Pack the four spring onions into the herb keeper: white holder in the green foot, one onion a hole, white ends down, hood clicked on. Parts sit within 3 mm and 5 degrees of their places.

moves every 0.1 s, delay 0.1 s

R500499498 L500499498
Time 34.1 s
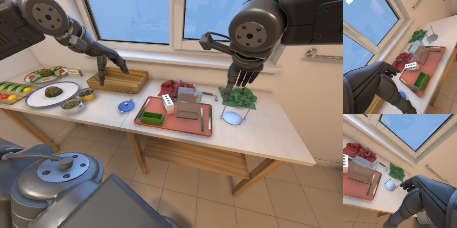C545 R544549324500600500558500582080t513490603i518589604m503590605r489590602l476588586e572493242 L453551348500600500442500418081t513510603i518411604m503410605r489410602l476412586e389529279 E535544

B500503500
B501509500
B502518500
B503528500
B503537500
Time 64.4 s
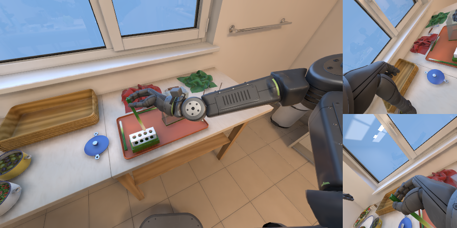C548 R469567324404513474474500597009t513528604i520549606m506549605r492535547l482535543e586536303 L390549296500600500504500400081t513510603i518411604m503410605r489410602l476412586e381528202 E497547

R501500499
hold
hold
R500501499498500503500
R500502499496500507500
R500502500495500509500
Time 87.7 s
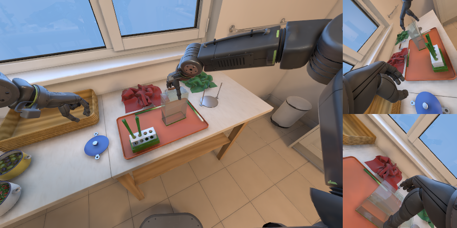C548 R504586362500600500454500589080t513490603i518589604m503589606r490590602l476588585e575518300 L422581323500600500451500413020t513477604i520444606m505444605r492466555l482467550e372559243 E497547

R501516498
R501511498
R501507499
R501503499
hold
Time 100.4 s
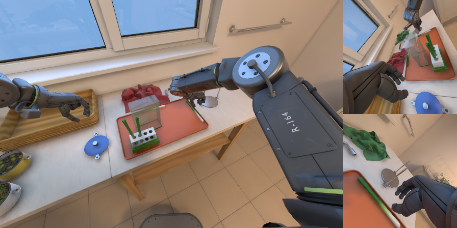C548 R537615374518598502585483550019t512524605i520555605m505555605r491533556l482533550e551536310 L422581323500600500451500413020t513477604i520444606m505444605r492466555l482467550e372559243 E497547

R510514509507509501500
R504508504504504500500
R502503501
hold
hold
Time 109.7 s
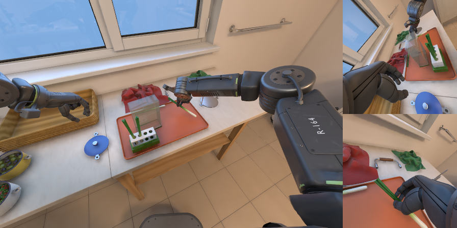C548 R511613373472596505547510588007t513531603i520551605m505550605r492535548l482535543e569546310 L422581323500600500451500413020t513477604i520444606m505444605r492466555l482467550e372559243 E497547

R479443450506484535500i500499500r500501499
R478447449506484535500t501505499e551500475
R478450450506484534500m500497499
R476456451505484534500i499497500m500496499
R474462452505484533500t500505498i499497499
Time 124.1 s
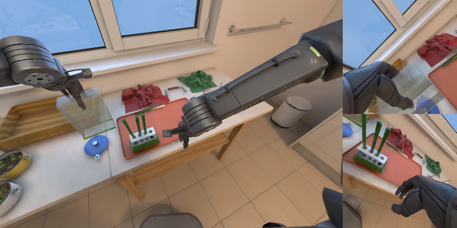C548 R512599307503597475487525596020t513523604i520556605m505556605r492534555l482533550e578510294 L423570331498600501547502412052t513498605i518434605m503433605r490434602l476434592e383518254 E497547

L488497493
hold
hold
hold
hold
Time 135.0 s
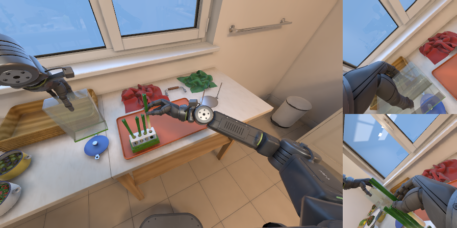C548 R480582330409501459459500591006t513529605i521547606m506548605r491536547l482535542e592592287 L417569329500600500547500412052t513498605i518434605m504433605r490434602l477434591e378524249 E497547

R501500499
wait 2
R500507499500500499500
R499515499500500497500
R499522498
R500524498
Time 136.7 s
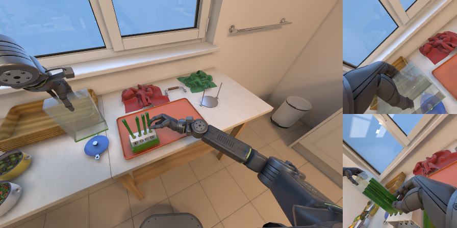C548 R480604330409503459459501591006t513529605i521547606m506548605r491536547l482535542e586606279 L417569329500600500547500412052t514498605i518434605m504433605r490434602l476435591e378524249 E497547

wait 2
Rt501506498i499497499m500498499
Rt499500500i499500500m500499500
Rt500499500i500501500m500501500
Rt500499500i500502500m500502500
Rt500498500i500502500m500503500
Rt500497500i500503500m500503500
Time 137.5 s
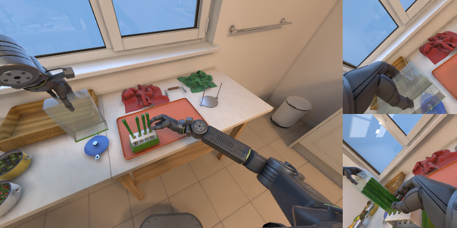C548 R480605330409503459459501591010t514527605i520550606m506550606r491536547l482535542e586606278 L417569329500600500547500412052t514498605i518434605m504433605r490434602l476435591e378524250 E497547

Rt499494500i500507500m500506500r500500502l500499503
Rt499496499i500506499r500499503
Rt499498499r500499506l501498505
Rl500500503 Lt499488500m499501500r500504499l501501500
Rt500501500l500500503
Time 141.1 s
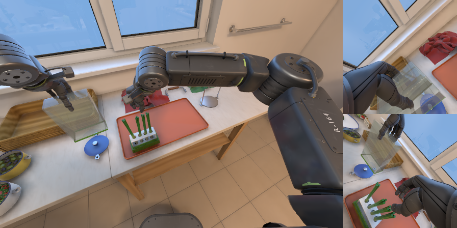C548 R472578329500600500429500571020t513523605i520556605m506556606r492534555l482532550e565539310 L417569329500600500547500412052t513498605i518434605m504433605r490434603l476434591e378524249 E497547

R500510500
R501508499
R501506499
hold
hold
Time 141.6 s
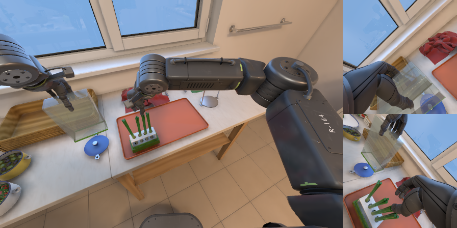C548 R471581330500600500429500571020t513523605i520556605m506556606r492534555l482532550e564541310 L417569329500600500547500412052t513498605i518434605m504433605r490434603l476434591e378524249 E497547

R501501499
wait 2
R499501498t499499500
R497500497
R496500496
R496500496
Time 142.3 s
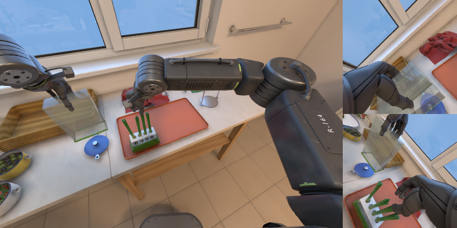C548 R471582329500600500429500571020t512523604i520556605m506556606r492534555l482532550e564541310 L417569329500600500547500412052t513498605i518434605m504433605r490434603l476434591e378524250 E497547

Rt500499500
hold
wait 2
R501498499
R501496499 Lt500488500m499502499r501504499l501501500
R501493499
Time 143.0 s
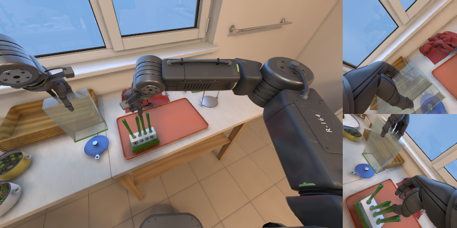C548 R470581329500600500429500571021t512522604i520556605m506556606r492534555l482532550e562541310 L417569329500600500547500412052t513498605i518434605m504433605r490434603l476434591e378524249 E497547

R500492499
R495493496
R491497494
R491502494
R495505496
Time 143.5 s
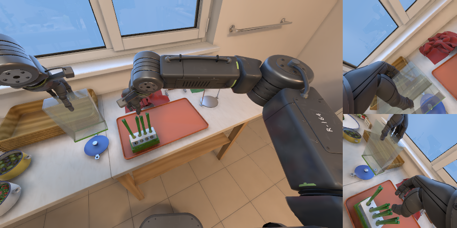C548 R468579328500600500429500571021t512522604i520556605m506556606r492534555l482532550e561540310 L417569329500600500547500412052t513498605i518434605m503433605r490435602l477435591e378524249 E497547

R499507497
R501506498
hold
hold
Rt501500500
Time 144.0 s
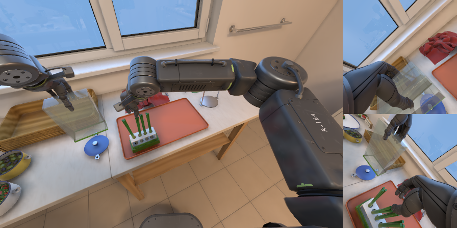C548 R467582327500600500429500571021t512522604i520556605m506556606r492534555l482532550e559541311 L417569329500600500547500412052t513498605i518434605m503433605r490435602l477435591e378524249 E497547

hold
hold
hold
hold
hold
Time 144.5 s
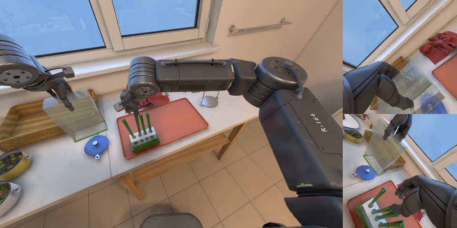C548 R467582327500600500429500571020t513523604i520556605m506556606r492534555l482532550e559541311 L417569329500600500547500412052t513498605i518434605m503433605r490435602l477435591e378524249 E497547

R498500500
R494500502 Lt498488500m501501500r500503500l499501500
R491500503t499500500
R490500503t499500501
R490500503
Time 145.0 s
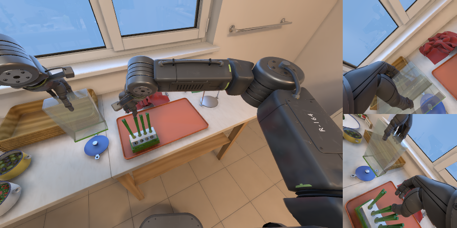C548 R465582328500600500429500571020t513523604i520556605m506556606r492534555l482532550e558541311 L417569329500600500547500412052t513498605i518434605m503433605r490434602l476435591e378524250 E497547

R491500503
R494501502
hold
hold
hold
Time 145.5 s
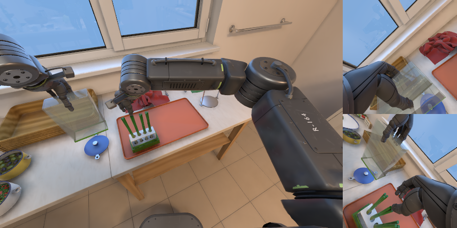C548 R461581329500600500429500571020t512523605i520556605m506556606r492534555l482532550e554541311 L417569329500600500547500412052t513498605i518434605m504433605r490434603l476434591e379524250 E497547

hold
Rt501500499
Lt500488501m500502500r500504499
hold
R504500497t501500500
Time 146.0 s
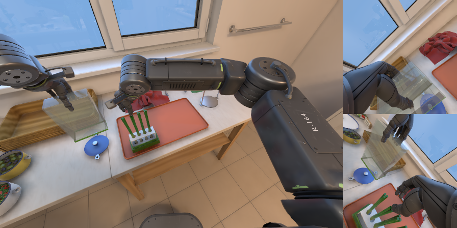C548 R461582329500600500429500571020t512523604i520556605m506556606r492534555l482532550e554541311 L417569329500600500547500412052t513498605i518434605m504433605r490434602l476434591e378524250 E497547

R506500496
R507500495
R507500496
hold
hold
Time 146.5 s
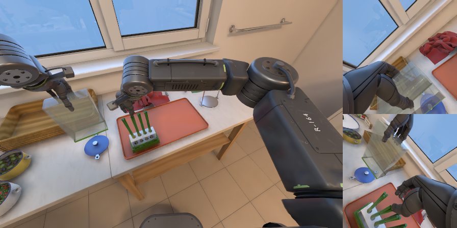C548 R463582328500600500429500571020t513523604i520556605m506556606r492534555l482532550e556541311 L417569329500600500547500412052t513498605i518434605m504433605r490435602l476435591e379524250 E497547

hold
Rt500499501
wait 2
R501499499
R501497499t500499500 Lt499488500l501501500
R501495499
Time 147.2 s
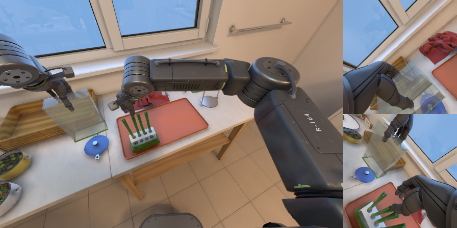C548 R463581328500600500429500571020t513523605i520556605m506556606r492534555l482532550e556541311 L417569329500600500547500412052t513498605i518434605m504433605r490435602l476435591e378524250 E497547

R501492499e499493499
R491492493e489486498
R477495485e475480496
R473500482e472484496
R481505487t500501499
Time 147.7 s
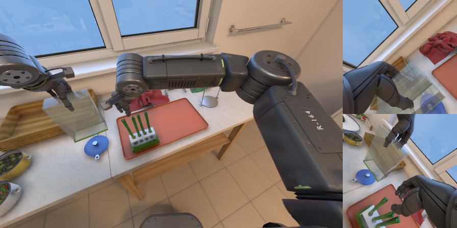C548 R459579326500600500429500571021t513522605i520556605m506556606r492534555l482532550e553538310 L417569329500600500547500412052t513498605i518434605m504433605r490435602l477435591e378524249 E497547

R492506494
R500507498
hold
R502502499
hold
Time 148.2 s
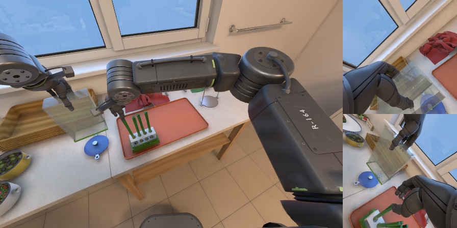C548 R455581324500600500429500571020t513523604i520556605m506556606r492534555l482532550e548536310 L417568329500600500547500412052t513498605i518434605m504433605r490435602l477435591e378524249 E497547

Rt499499501
hold
hold
hold
hold
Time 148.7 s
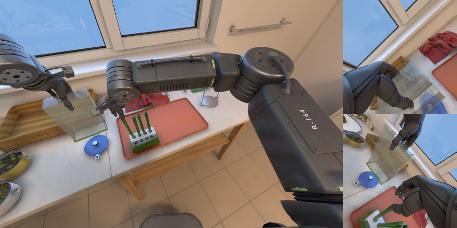C548 R455581324500600500429500571020t512523605i520556605m506556606r492534555l482532550e548536310 L417568329500600500547500412052t513498605i518434605m504433605r490435602l477435591e379524250 E497547

hold
Ll499500501
R503500499
R507500499t500499500
R511500499
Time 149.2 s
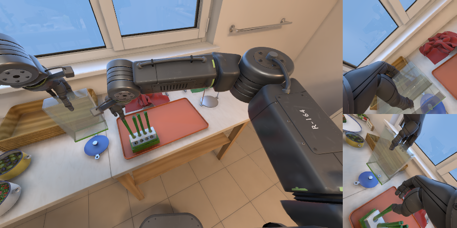C548 R456581324500600500429500571020t512523605i520556605m506556606r492534555l482532550e549536310 L417568329500600500547500412052t513498605i518434605m504433605r490435602l476434592e379524250 E497547

R513500499 Ll501500500
R512500499
Rt500499500
hold
hold
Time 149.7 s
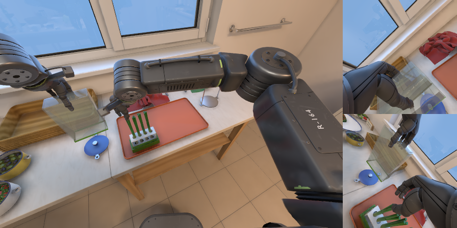C548 R459581324500600500429500571020t512523604i520556605m506556606r492534555l482532550e552536310 L417568329500600500547500412052t513498605i518434605m504433605r490435602l477434592e378524250 E497547

hold
R501498499
R502496499
R501492499
R501488499
R501490499
hold
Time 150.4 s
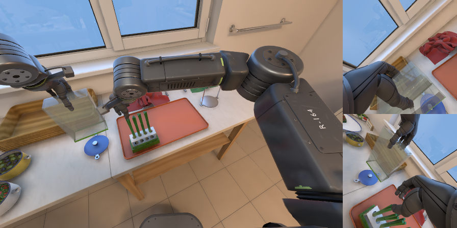C548 R459579324500600500429500571021t512522604i520556605m506556606r492534555l482532550e553535310 L417568329500600500547500412052t513498605i518434605m504433605r490435602l477434592e379524249 E497547

hold
hold
hold
R510500505
R517502511
R517504511
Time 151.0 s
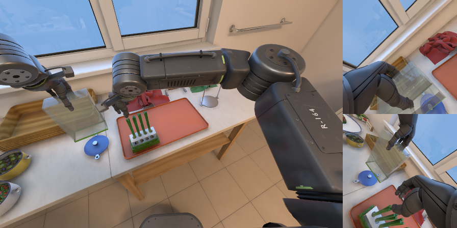C548 R460578324500600500429500571021t512522604i520556605m506556606r492534555l482532550e553535310 L417568329500600500547500412052t513498605i518434605m504433605r490435602l477434592e379524249 E497547

R511507507
R504507502
R501506500
hold
hold
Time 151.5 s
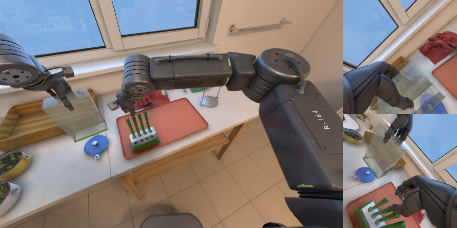C548 R464581327500600500429500571021t512522604i520556605m506556606r492534555l482532550e557537310 L417568329500600500547500412052t513498605i518434605m504433605r490435602l477434592e378524249 E497547

R502500499
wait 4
R501500498
hold
Lt498488501l500499500
Rt500501500
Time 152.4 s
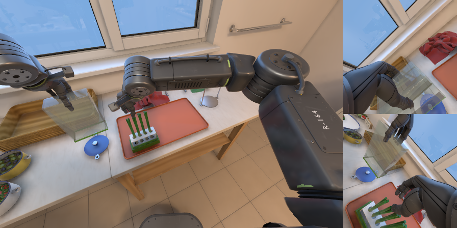C548 R464581327500600500429500571021t512522604i520556605m506556606r492534555l482532550e557537310 L417568329500600500547500412052t513498605i518434605m504433605r490435602l477434592e379524249 E497547

hold
hold
R500500502
R499500505
R498500507t500499500
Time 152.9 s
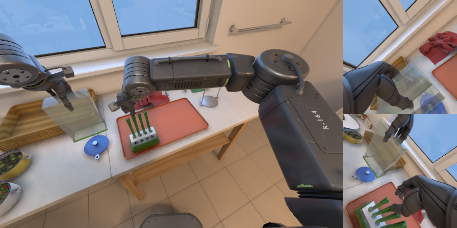C548 R464581328500600500429500571020t513523604i520556605m506556606r492534555l482532550e557537310 L417568329500600500547500412052t512498605i518434605m504433605r490434602l477433592e379524249 E497547

R497500507
R498500505
hold
Lt500488500l500499500
hold
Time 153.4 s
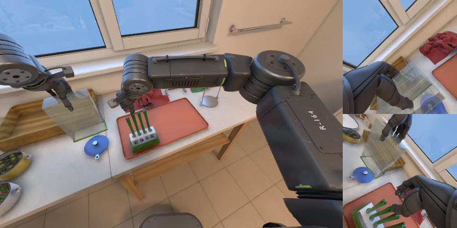C548 R463581330500600500429500571021t513522604i520556605m506556606r492534555l482532550e555538310 L417568329500600500547500412052t512498605i518434605m504433605r490434602l477433592e379524249 E497547

hold
hold
R502500497
R503500494t500500501
R504500493
R504500493
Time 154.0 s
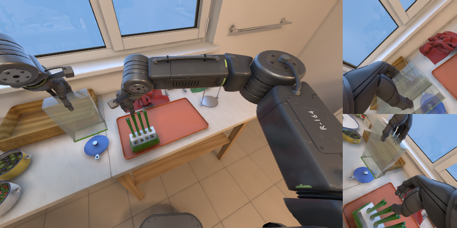C548 R463581329500600500429500571020t513523605i520556605m506556606r492534555l482532550e556538310 L417568329500600500547500412052t512498605i518434605m504433605r490434602l477432592e379524249 E497547

R504500495
hold
hold
Lt501488501l500499500
hold
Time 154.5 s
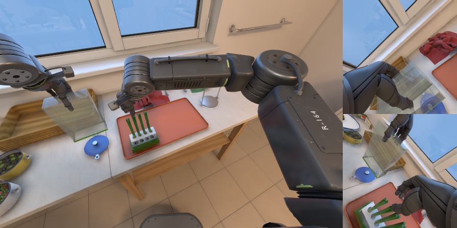C548 R464581328500600500429500571020t513523605i520556605m506556606r492534555l482532550e557537310 L417568329500600500547500412052t513498605i518434605m504433605r490434602l477432592e379524249 E497547

Rt500500499
R501499499
R501498499
R501495499e499494499
R501492499
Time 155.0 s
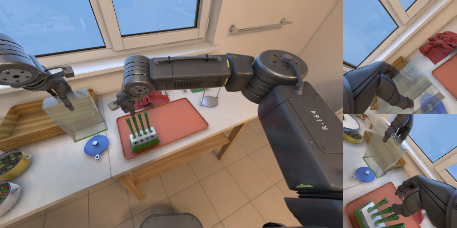C548 R464581328500600500429500571020t513523604i520556605m506556606r492534555l482532550e557537310 L417568329500600500547500412052t514498605i518434605m504433605r490434602l477431592e379524249 E497547

R506491502
R514493507
R517497510
R513502507
R507505503
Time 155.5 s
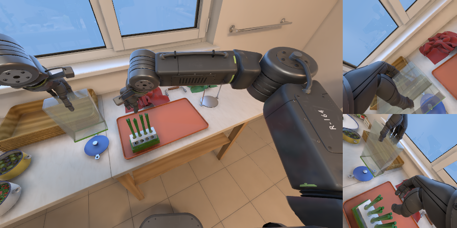C548 R467579330500600500429500571020t513523604i520556605m506556606r492534555l482532550e559536310 L417569329500600500547500412052t514498605i518434605m504433605r490434602l477431592e379524249 E497547

R502506500
R501505499
hold
hold
hold
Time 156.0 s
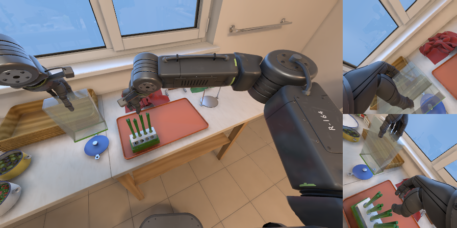C548 R468581331500600500429500571020t513523604i520556605m506556606r492534555l482532550e561537310 L417569329500600500547500412052t514498605i518434605m504433605r490434602l477431592e379524249 E497547

hold
Lt499488500m499502499r501503500l500499500
hold
hold
hold
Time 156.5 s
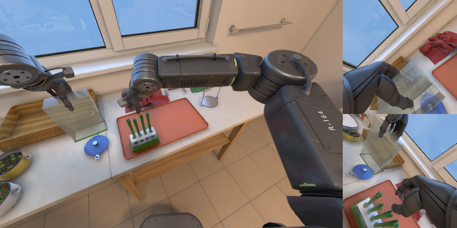C548 R468581331500600500429500571020t513523604i520556605m506556606r492534555l482532550e561537310 L417569329500600500547500412052t513498605i518434605m503433605r490434603l477430592e379524249 E497547

hold
hold
hold
R501500499
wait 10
R501500499
hold
hold
hold
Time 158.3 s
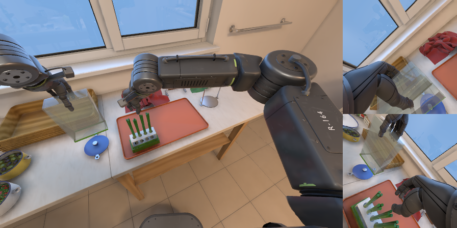C548 R468581331500600500429500571020t513523604i520556605m506556606r492534555l482532550e561538310 L417569329500600500547500412052t513498605i518434605m503433605r490434603l477430592e378524249 E497547

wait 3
R502498499
R502496499
R502493498
R503492499
R511493504
R520496509
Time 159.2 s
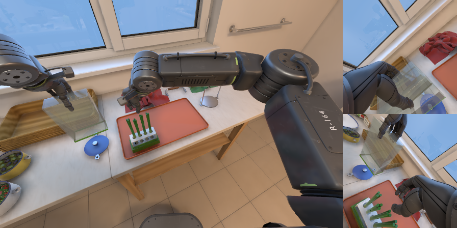C548 R468580331500600500429500571020t513523604i520556605m506556606r492534555l482532550e561537310 L417569329500600500547500412052t513498605i518434605m503433605r490434603l477430592e379524249 E497547

R520500509
R513504505
R505506501
R501506499
hold
